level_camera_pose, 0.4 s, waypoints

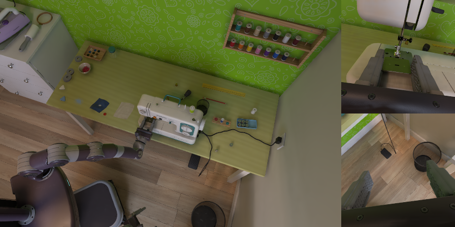R -118 1262 -16, 58 71 40, 56 0 -83, 94. L -141 1357 548, 32 3 95, 95 0 -32, 48. Base. Camera 1464, 0 92 40, 100 1 0
R471815246558571540556500417094 L465839387532503595595500468048 B500500500

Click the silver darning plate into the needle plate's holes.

L467840393532503595595500468041
